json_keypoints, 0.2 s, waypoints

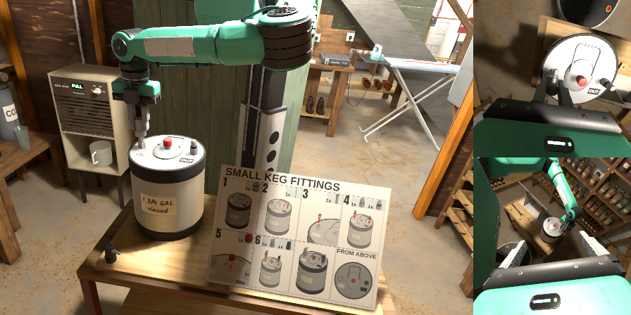R 320 -81 749, 24 71 -66, 93 3 37, 110. L 542 154 326, -1 0 -100, -67 74 0, 23. Base. Camera 882 891 687, -61 -62 -49, -75 66 8
{"right": {"points": [291.0, -166.7, 827.9, 259.1, -82.7, 725.3, 380.1, -79.2, 772.8]}, "left": {"points": [543.5, 154.8, 446.5, 528.2, 170.1, 326.5, 556.8, 138.5, 326.4]}, "base": [0.0, 0.0, 0.000]}

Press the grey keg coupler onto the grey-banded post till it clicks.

{"right": {"points": [290.9, -166.7, 827.9, 259.1, -82.7, 725.2, 380.0, -79.2, 772.9]}, "left": {"points": [543.8, 155.7, 439.7, 536.2, 162.7, 319.7, 549.6, 147.9, 319.7]}, "base": [0.1, 0.0, 0.000]}
